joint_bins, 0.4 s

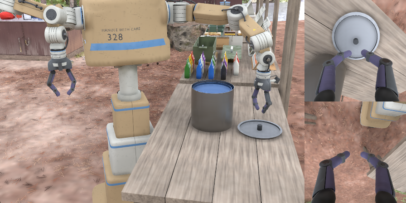R joints 123 45 -122 119 -72 15 65, 344 -314 251, 0 0 -100, -8 100 0, 27, tips 0 -22 146, 0 21 146. L joints 92 50 -124 56 -63 19 -70, 417 534 109, 0 -1 -100, 98 18 0, 23, tips 0 23 145, 0 -17 145. Torso joints 588. Base. Camera 1746 -229 722, -91 19 -36, 21 98 -3

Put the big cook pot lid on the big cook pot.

129 128 128 128 127 129 128 54 128 128 128 128 128 128 113 120 131 110 135 132 123 61 128 131 129 128 123 130 127 128 128 128
